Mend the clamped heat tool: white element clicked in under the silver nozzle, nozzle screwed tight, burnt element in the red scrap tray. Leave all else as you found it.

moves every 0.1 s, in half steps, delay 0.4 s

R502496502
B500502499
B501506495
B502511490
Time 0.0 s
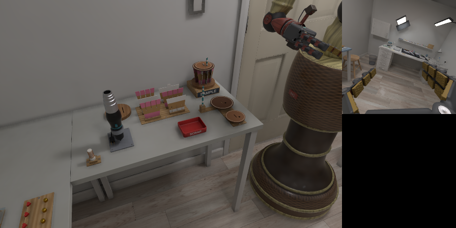C537 R626571406538514408415466460132e643466479

B503517485
B503523480
B504529475
B506534470
B507539466
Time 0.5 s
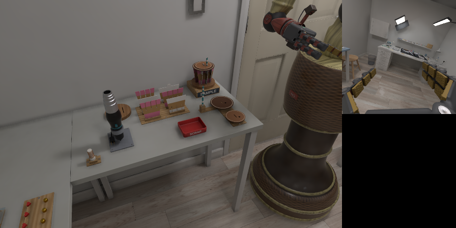C537 R625571405536514408414466461132e643465477

B508544462
R502498500 B508549457
B509554453
B510557450
B512561447
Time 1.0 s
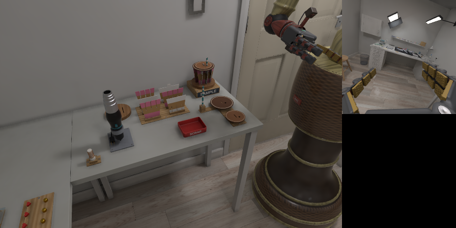C537 R615571394525514404410466472132e642466463

B512564444
B513567442
B513569440
B514571438
B514572437
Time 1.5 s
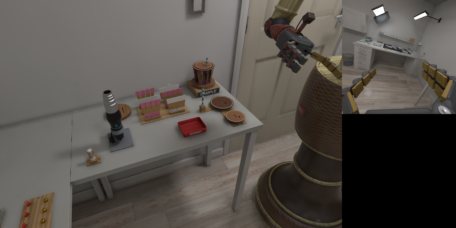C537 R598571379506514401407466489132e637466443

B514573436
B514574435
B515575435
B515574435
B515573436
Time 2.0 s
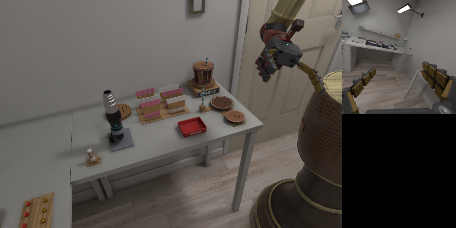C537 R576571367486514402406466508132e628466424

B514572437
B513570439
B513567441
B512565444
B512562446
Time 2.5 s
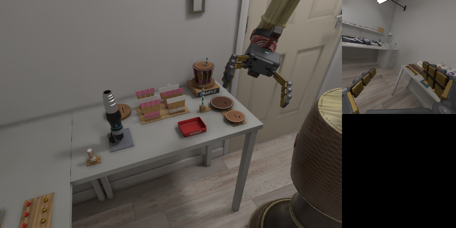C537 R545571359462514409411466532132e609466399

B511559449
B510555452
B509551456
B508546460
B507541464
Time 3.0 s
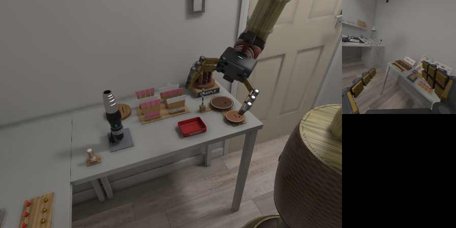C537 R520571358444514418420466549132e590466384

B506536468
B505531473
B504525478
B503520483
B502514488
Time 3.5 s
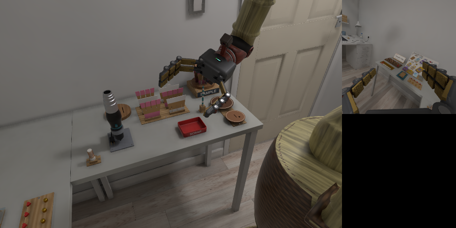C537 R504571360434514426427466559132e579465377

B501508493
hold
hold
hold
hold
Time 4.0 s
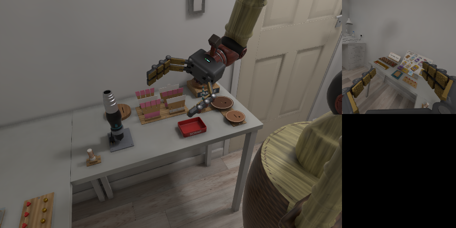C537 R496571362429514431431466564132e571465374

hold
R490500511507500493500
R478502525514500486500
R464504539521500481500
R455506548524500475500
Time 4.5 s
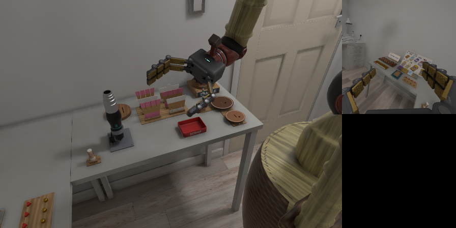C537 R496571362429514431431466564132e570465373

R450506553526500471500
R448506553528502472500
R450506553530502472500
R452506554530502472500
R450504553528502472500
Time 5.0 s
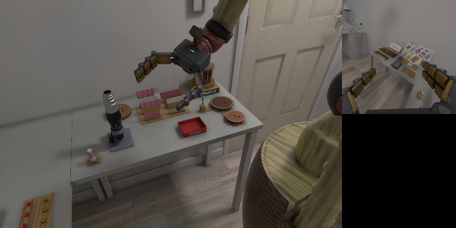C537 R486573372435539435424469558132e569461368

R450504555528502474500
R450506555528500474500
R450506555530500472500
R450504553530502472500
R450502553530502474500
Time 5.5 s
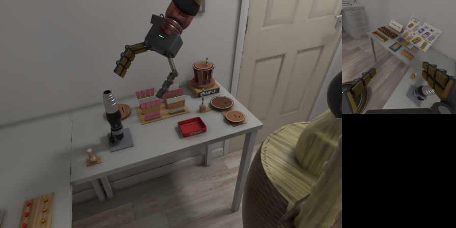C537 R473575385447566447418476552132e566459365

R452502554528500474500
R452504554528500474500
R450506553530500472500
R450506553530500472500
R452504552528500474500
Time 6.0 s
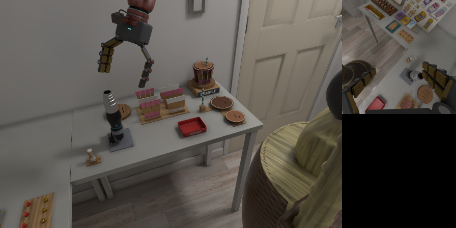C537 R458577399467588467413485546132e555461367

R459504549526500475500
R468502538521500479500
R480502527516500484500
R492500513
R502498502504500499500
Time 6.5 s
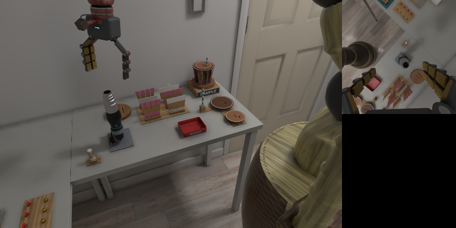C537 R444579413491599490410496544132e538469370

R506494499
hold
hold
hold
hold
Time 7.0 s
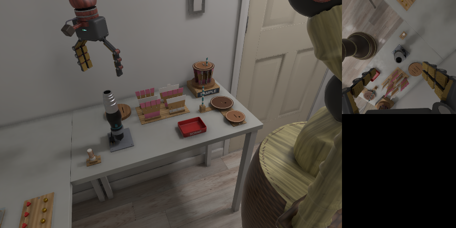C537 R440580418500600500410500544132e529476371

R504494499
hold
hold
hold
hold
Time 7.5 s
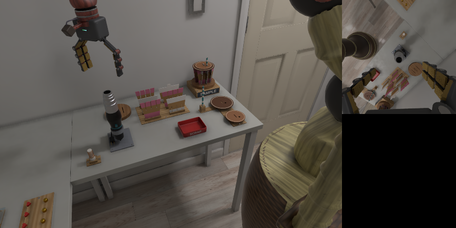C537 R440580418500600500410500544132e529476371

R503518496500500500460
R501540492500498500460
R499558490500498500460
R497562492
R501566494
R503566496500500500460
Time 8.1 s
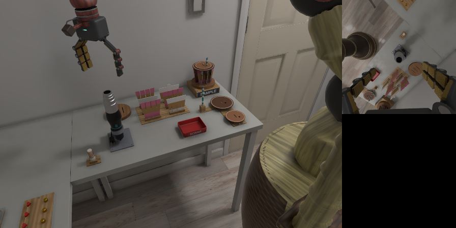C537 R440581418500600500410500544132e529476371

R504564499500500500460
R504562501500500502460
R504554501500500502460
R504540499500500502466
R502520498
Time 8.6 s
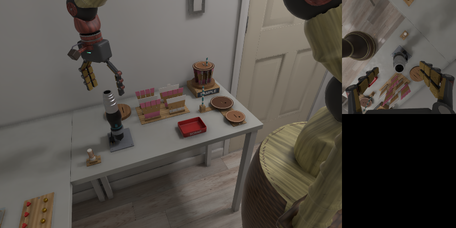C537 R439601416501600500410501543111e523483373

hold
hold
hold
hold
hold
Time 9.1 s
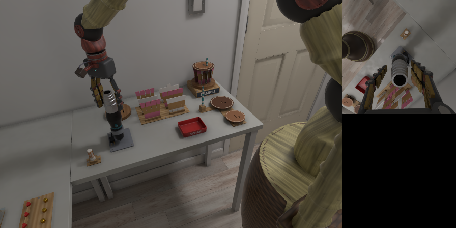C537 R439612416500600500410500543070e520487375

hold
hold
R504494499
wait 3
R502496500500500500472
hold
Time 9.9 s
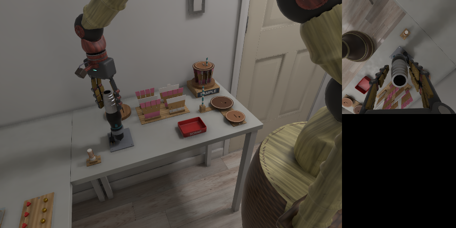C537 R439612416500600500410500543063e521487375

hold
hold
hold
hold
hold
hold
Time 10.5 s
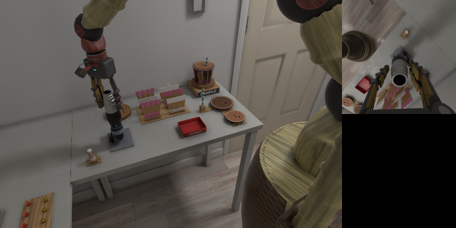C537 R439612416500600500410500543058e520487375

R505496497500492500500
R505496497500454500500
R504496499500414498500
R504496499500392498500
R504496499500388498500
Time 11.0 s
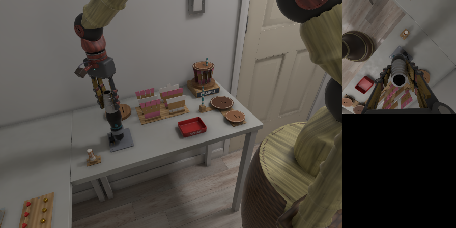C537 R439611416500600500410500543045e520487375

R504498499500390498500
R504498499500390498500
R504498501500390498500
R504498501500390498500
R504498501502390498500
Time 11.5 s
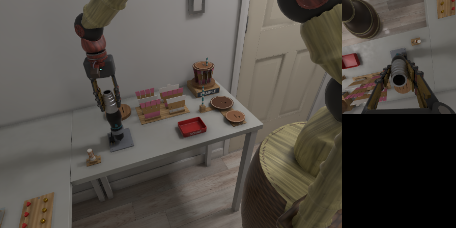C537 R439611416499600500406499465045e521487375

R504498501502390498500
R504498501502390498500
R504498501502388498500
R504498501502388498500
R504498501502390498500
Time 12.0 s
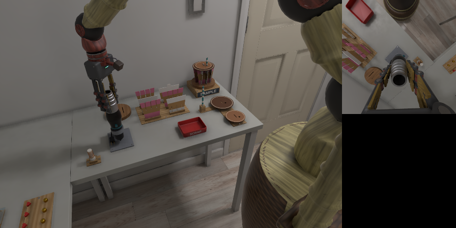C537 R439611416499600499469499405045e521487375

R504498501502390498500
R504498501502390500500
R504498501502390500500
R504498501502390500500
R504498501502390500500
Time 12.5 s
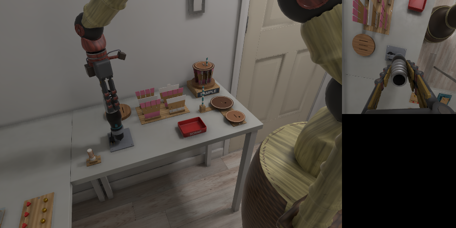C537 R439611416500600499563499423045e520487375

R504498501502390500500
R504498501502390500500
R504498501502396500513
R504498501502432500500
R504498501502472500500
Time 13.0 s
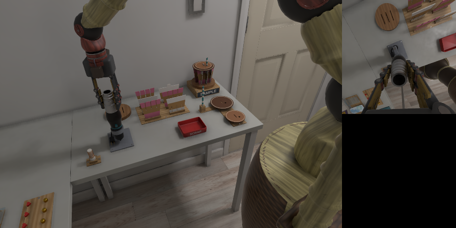C537 R439611416500600499599500511045e520488375

hold
hold
hold
hold
hold
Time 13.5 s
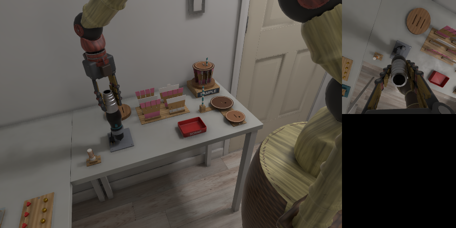C537 R439611416500600499568500573045e520488375

hold
hold
R504496499500544500500
R504496499500588502500
R502496498500608502500
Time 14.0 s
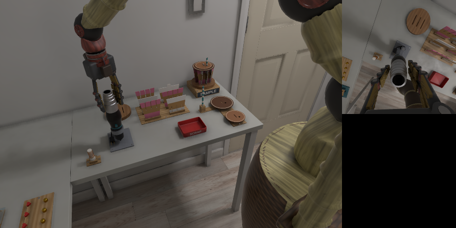C537 R439611416500600500568500573058e520487375

R502496500500608502500
R502496500500608500500
R504496501500608500500
R502496498500608500500
R504496499500608502500
